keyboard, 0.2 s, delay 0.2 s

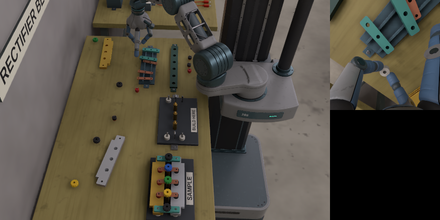R -111 1079 1413, 0 100 0, -100 0 6, 17, tips 0 -18 157, 117 0 144, 0 18 157, -118 0 143. Base. Camera 1122, 1 75 67, 100 -1 0

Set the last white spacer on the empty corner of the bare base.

> d22 r12 s40 e5 x15 index -4 0 3 ring 2 0 1
